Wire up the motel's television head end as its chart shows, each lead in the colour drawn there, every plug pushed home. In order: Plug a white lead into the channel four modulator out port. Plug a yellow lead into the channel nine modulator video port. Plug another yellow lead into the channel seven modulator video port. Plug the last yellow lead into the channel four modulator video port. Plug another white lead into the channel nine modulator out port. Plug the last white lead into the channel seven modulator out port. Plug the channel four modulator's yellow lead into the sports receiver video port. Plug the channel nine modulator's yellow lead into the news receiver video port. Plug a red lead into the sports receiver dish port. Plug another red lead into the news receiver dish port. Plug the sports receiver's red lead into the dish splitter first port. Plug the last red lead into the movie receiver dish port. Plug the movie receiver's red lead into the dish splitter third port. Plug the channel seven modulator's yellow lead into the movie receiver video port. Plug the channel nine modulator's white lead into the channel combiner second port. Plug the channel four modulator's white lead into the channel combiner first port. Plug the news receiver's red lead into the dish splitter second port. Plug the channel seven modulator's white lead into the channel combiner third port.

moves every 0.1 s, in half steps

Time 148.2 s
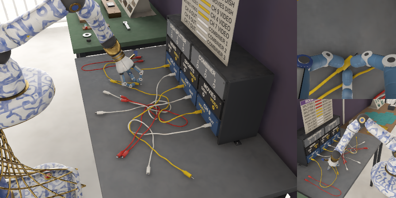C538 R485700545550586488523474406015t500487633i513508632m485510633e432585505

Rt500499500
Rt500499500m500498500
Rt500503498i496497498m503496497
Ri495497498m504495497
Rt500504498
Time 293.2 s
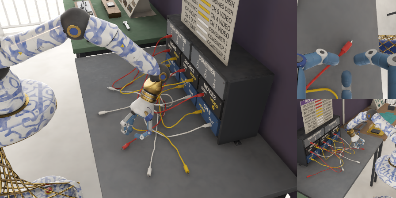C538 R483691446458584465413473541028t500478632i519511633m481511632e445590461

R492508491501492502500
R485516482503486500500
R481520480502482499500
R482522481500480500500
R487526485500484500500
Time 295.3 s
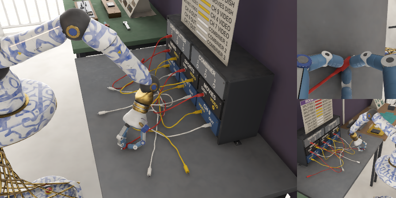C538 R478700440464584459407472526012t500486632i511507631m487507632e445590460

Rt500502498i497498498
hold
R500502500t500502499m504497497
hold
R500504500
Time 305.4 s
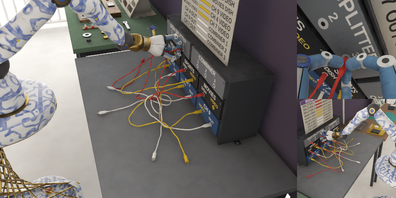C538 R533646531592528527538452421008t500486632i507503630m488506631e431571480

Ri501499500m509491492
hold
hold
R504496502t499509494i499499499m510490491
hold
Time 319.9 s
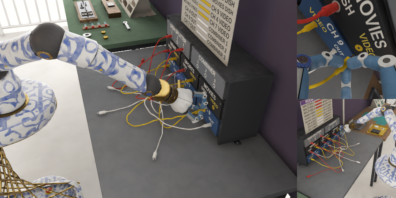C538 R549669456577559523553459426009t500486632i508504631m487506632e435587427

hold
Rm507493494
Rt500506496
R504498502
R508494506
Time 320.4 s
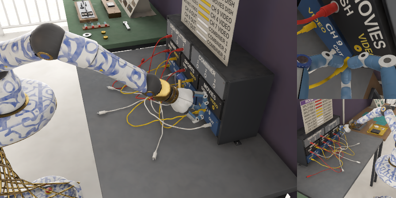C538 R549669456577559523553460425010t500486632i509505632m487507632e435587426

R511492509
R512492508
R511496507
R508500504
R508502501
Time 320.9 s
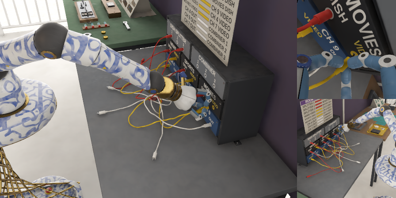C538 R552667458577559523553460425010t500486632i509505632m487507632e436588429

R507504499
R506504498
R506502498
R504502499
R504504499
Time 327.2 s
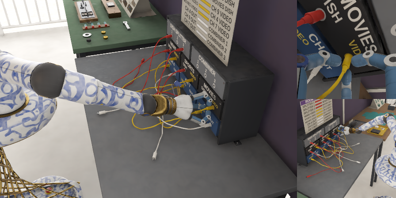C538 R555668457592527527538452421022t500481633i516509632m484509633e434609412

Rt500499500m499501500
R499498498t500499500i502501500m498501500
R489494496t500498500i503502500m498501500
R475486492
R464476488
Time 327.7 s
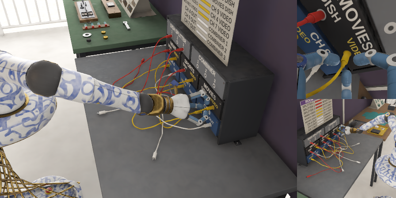C538 R551666456592527527538452421027t500479633i519511633m482511633e433606411

R459464488501502502500t500499500
R459454488502510509500
R459452488501522517500
R457466489499532524500
R454484486500540528500
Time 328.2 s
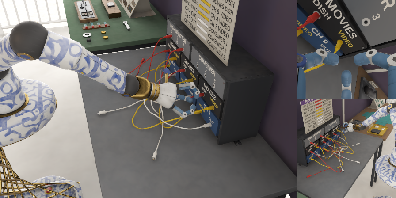C538 R539657452591539511529457414028t500478633i519511633m481511633e426582418

R456498485501544526500
R457508486498546523500
R460516486494548518500
R463520490489548512500
R464524491485548510500
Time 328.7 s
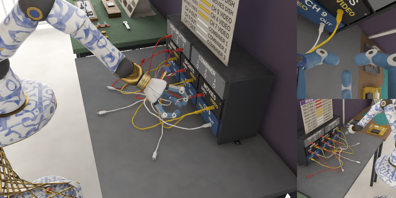C538 R528661447581552473498457410028t500478633i519511633m481511633e427567444

R464528491482552510500
R465532490483556511500e537532560
R465536490487560513500e544546549
R467538488496566517500e546554540
R467540488506574516500e547564528
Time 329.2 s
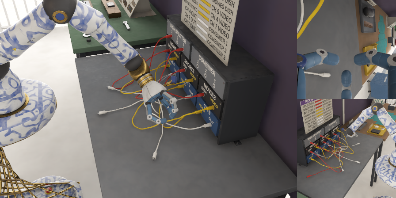C538 R518670442548556433458447426028t500478633i519511633m481511633e437576458

R467546488519582513500e546572511
R467548488526586507500e540574495
R468548487533582499500
R473548486536576491500
R476544486533564486500
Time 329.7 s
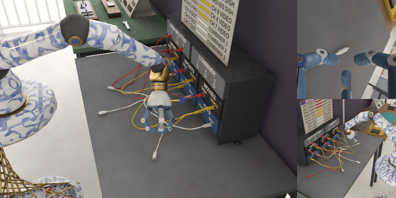C538 R508683439497577437415464461028t500478633i519511633m481511633e446592456

R478542487527552485500
R483536488518532490500
R488528492509514495500
R492518496
hold
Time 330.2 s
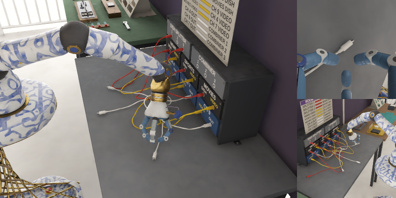C538 R505691437490584447407473476028t500478633i519511633m481511633e446595449

R499500498500500500500
hold
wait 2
R503508487500502500500
R502516475
R503524469498504501500
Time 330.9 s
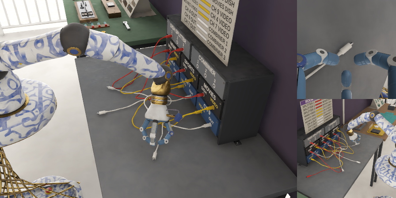C538 R505693434489584447407473477028t500478633i519511633m481511633e446597448

R501526470
R501528476500502500500
R502526483
R501522492
R500516497
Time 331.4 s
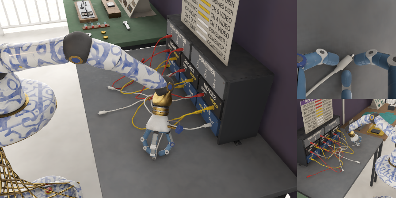C538 R505700429487584447406472479028t500478633i519511633m481511633e448602446

R500508500
hold
R499508498t500505501i496497500m504497500
hold
Ri496497500m504497500
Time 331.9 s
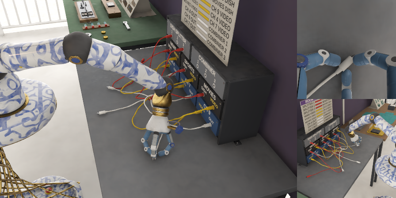C538 R506700429489584447406474479021t500482632i517510633m484509633e448602446

Rt500504500i495497500m504498500
Rt500504500i495498500m504498500
Rt500504500i495498500m504498500
R497506500t500499500i499499499m501499499
Rt500501498i495497497m504497497
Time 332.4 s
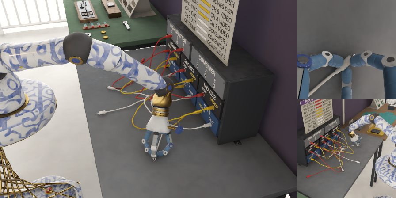C538 R506700428488584447406473479014t500485632i513507633m488507633e448603446

Rt500502498
hold
Ri497499499
R497508500
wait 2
R498500501
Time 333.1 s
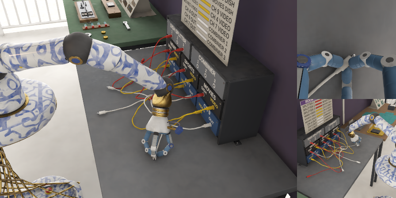C538 R505700428488584447406473479012t500485632i511506631m488507632e448603446

R498488501
R500468503497496500500t500503498m504496496
R499450506493488498500t500504498i498498500m505495496
R501456507492486499500t500505497i498498500m506495495
R501478504m506494495
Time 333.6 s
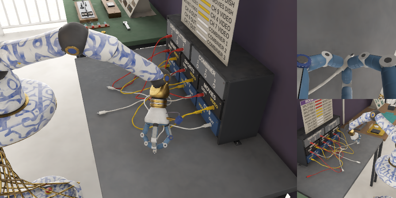C538 R505691430493582443408473473010t500486632i510505631m488507632e446596447

hold
hold
R499470508489482496500
R501440517478460490500
R502426524474448485500t500506496m506493494
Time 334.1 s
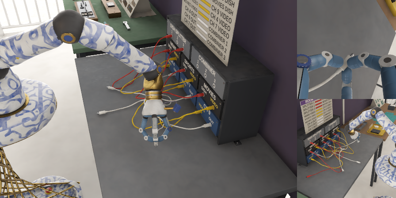C538 R506683432509575434413474459010t500486632i509505631m488507632e443588450

R502430524474446485500
R502434524477444485500i499500501m506493495
R502438527481442487500i500500501
R502442530483442488500
R503446531481442490500e452450501
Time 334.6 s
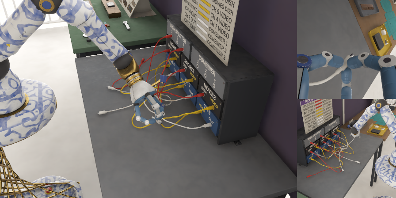C538 R508665439554558438442472423010t500486632i509505631m488507633e430568457

R501450533482442491500
R501454533485442494500i499500500m507492493
R501454536485442497500t500507495i498499499m508491492
R504456536484442500500t500508495
R505456537486444502500m509491491
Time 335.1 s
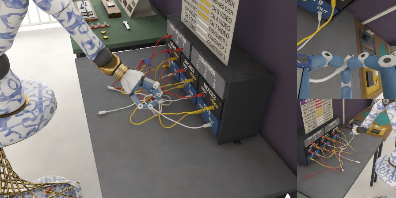C538 R509652450582548468488460409009t500486632i509505631m488506633e416557455

R506456539488446502500
R512460542490448503500t500507495
R517464543490450503500
R532470544493454504500
R546478542495458507500i499499501
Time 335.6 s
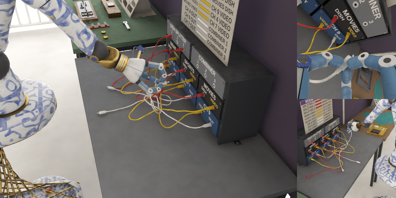C538 R514643463587550502530451418009t500486632i509505631m488506632e407551451

R563488541499462508500
R575498539502466509500
R584504535505472509500
R585508530506480510500
R580512527505492509500
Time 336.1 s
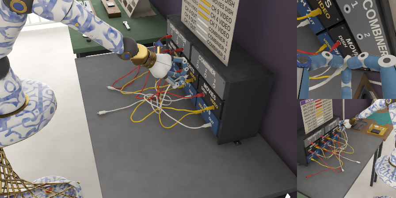C538 R533644473578558524554457428009t500486632i509505631m488506633e419561441

R569514523505504506500
R553512516
R537510510
R521504503
R508500501i500500501m508492492
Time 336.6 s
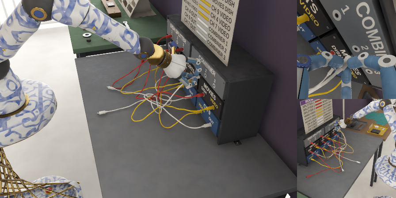C538 R543647477577559523553459426009t500486632i509505631m488507633e428568446

Rt500505496i501500501m506493494
hold
R503500500
R508498504t500506496m507493494
R513496510
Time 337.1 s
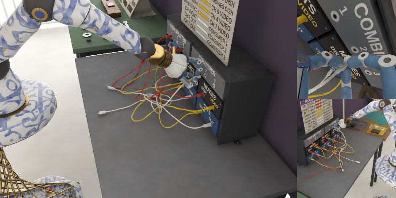C538 R545647477578559523553459425010t500486632i510505632m488506633e429569446

R516498510
R514502504
R510502499
R506504498
R506504498
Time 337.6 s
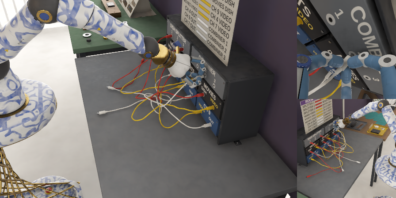C538 R548648478578559523553459425010t500486632i510505632m488507633e431571447

R506504498i498499498m507494494
R506504498i497499498
R507504496i496499497m508493493
R509504498t500507495i495498497m509492492
R509504498t500508495
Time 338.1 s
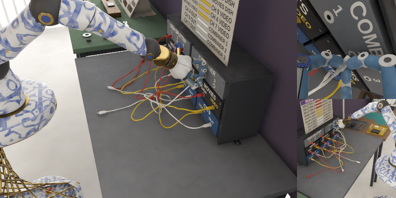C538 R549648478578559523553459425010t500485632i509504629m488506632e432572447

R506502501504502489500i496499499
R504498502508502475500
R501494502510500471500
R501492502508500470500i498500501
R501490504508500470500
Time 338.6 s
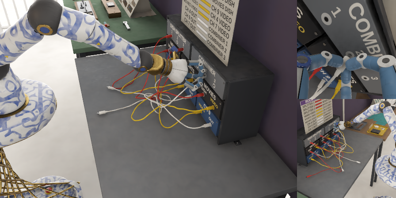C538 R549648478589539525543454422008t500485633i507503629m488506632e432576439

R501488504508500470500
R504490502506500479500t500508494i501500501
Ri499499499m509493493
R507494502
R508494504
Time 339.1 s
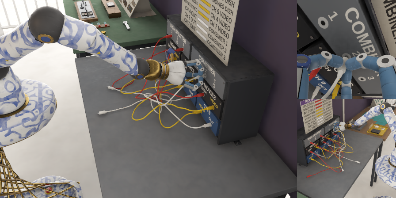C538 R549646478592528527537452421008t500485632i506503630m488507632e433579435

R508496504
R510498502
hold
R507498502
hold
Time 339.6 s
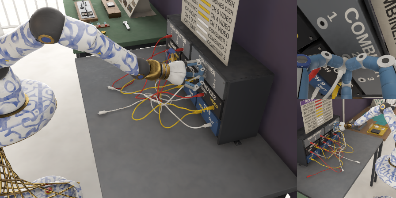C538 R549646478592528527537452421008t500485632i506503629m488507632e434580435

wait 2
Rt500504498m504496497
R503498500t500499500i499500500m501500500
R496500498i501501500m499500500
R489504496t500498500i502501500m498501500
R485506497t500498500i503502500m498501500
R485506497t500501500i501500500m500499500
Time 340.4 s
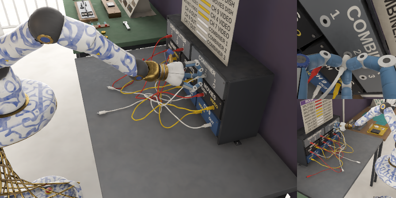C538 R548647478592527527537452420012t500483632i508504629m487508632e433579434

R487504497t500501500m500499500
R492502496t500502500
R496502498
hold
Rt500502500i501501503m502499500
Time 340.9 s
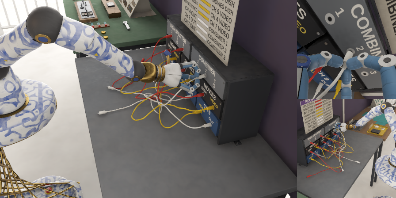C538 R546648477592527527537452421010t500485632i508504629m487507632e432579433

Rt500504501i499500504m504498501
Rt500504501
Rt500504500i498500502m504498500
Rt500505500i497499502m500500499
Rt500500499
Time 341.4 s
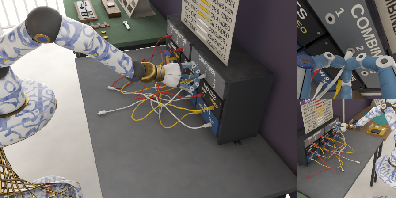C538 R545648477592527527537452421004t500489633i505503632m489506634e432579433

Rt500502499i499500500m504498498
Rt500504497i497498497m508496496
Rm508496496
R506498501
R508494501t500505497i496498497m507495495
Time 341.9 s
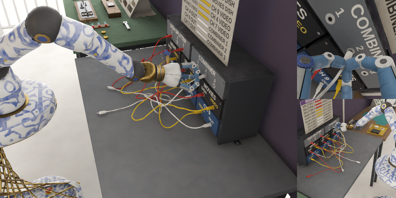C538 R545647477592528527537452421003t500489632i505503631m490506633e432579433

R513494503m508495495
R517496504t500506496i495497496m509494494
R519498505
R522498508t500507496i494496495m510494493
R525496508
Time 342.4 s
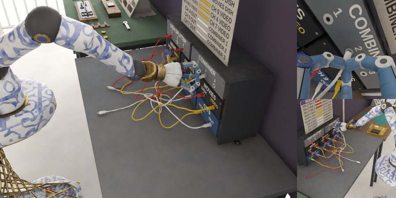C538 R546647477592528527538452421004t500488631i505502630m490506632e432579434

R528498508t500509496i492496495m512493492
R526502509
R525504508t500510497i491495495m513493492
R522502508t500510496i490495494m514492491
R518498506t500508497i493496496m511494493
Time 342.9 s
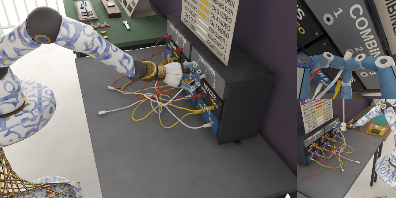C538 R546647477592528527538452421004t500488631i505503630m489506632e433579434

Rt500506499i496498499m508496496
Rt500505500i498499500m507496498
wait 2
R525498508
R528498508
R526498507
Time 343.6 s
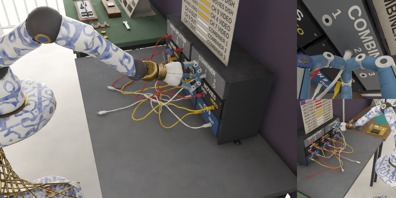C538 R547647478592528527538452421004t500489631i505503630m490506632e433579434

R519500505t500505499i497498499m507496497
R517500504
hold
Rt500506498i496498498m508495496
hold
Rt500507498i494497497m509494495
R519500505t500507497i494497496m510494494
R522500505
R519502505t500508496i492496495m511493493
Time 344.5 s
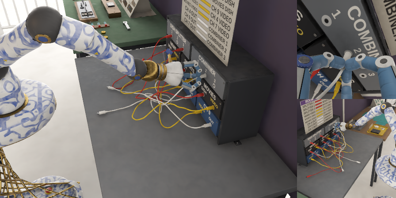C538 R547647478592528527538452421004t500488631i505503630m490506632e433579434

R515502503
Rt500510496i491495494m513493492
hold
Rt500510495i490494493m514492491
Rt500511494i489494492m515491489
hold
R521500503
R524500504
R521500503
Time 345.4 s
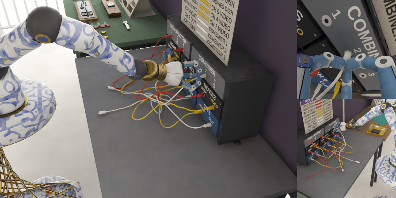C538 R547647478592528527538452421004t500489631i505503630m490506632e433579434

R518502503
hold
hold
R511500501
R506500501m515491490
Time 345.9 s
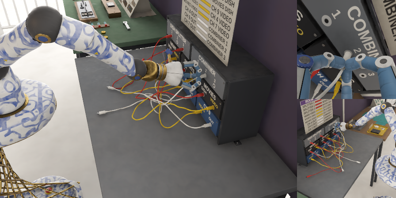C538 R547647478592528527538452421003t500489632i505503631m490506633e433579434

R503500500t500507496i494497495m510494493
Rt500499499i504502499m501499497
Rt500493500i510506501m495503499
Rt500492501i512507503m494503500
Rt500492502m493504501
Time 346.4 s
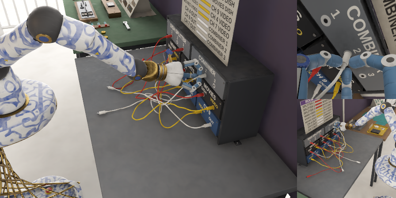C538 R547647478592528527537452421017t500482632i513508632m486508632e433579434

Rt500497501i504503502m497502501
hold
R500504500t500501500
R501506502t500503500i498499500m502498500
R501506502t500504498i497498498m503498498
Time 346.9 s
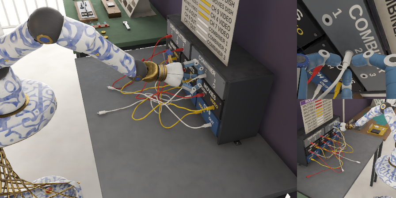C538 R547647478592527527537452421020t500482633i515509633m485509633e433579434

R500504500t500502500i498499500m502499500
R498502501t500503499i496497498m504498498
Rt500505497i493495495m507496495
Rt500504501i497498501m503498501
Rt500503501i501501501m502499502
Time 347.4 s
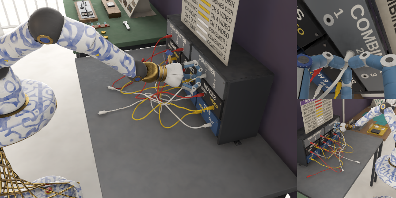C538 R547648478592527527537452421009t500488631i511506631m490506631e433580434

Rt500502502i502502502m496502503
Rt500501498i497498497m502499498
Rt500503496i492495494m506496494
Rt500501497i494496496m505497496
R502500499t500502498
R503496500t500504498i493497496m505497497
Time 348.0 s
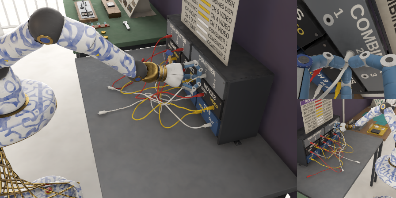C538 R547648478592527527537452421009t500488631i511506631m490505631e433580434

R507494502t500505497i492496495m506497496
R510496502i492496495m507497496
R514498504t500506496i491495494m509496494
R517500504t500507496i490494494m510495493
R519500505i490494493m511494492
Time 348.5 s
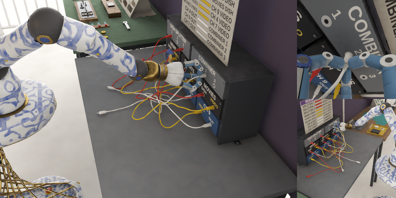C538 R548647478592528527537452421009t500487630i510506630m489505630e433580434

R524498506t500508496i489494493
R524502506500500500500
R524506506
R522506505
R518504503
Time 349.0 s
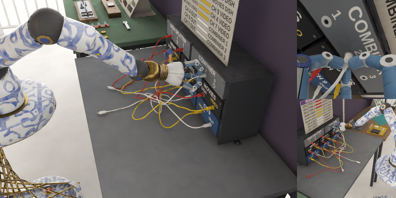C538 R548647478592528527538452421009t500487630i510506630m489505630e434580434

R515502503
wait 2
Rt500504498i494497497m506497497
Rt500500501i499500500m501500500
Rt500499500i501500500m499500500
Rt500498500i502501500m498501500
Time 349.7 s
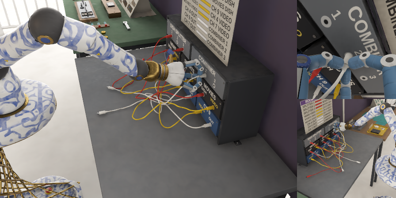C538 R548647478592528527538452421010t500486629i511506630m488505629e434580434

Rt500498501i502501500
Rm499501501
R493496498t500494501i505503501m495504501
R479490494t500492502i506504502m495504502
R468478490t500494502m495504502
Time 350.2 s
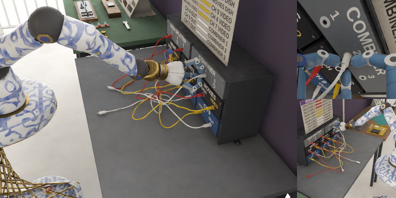C538 R547646478592528527537452421023t500479631i516509631m483509631e433579434

R461464488
R451454494495496507500t500500501i502501501m498502501
R441448505483488517500i501501501
R432456525467480530500i501501501
R423480548454476541500
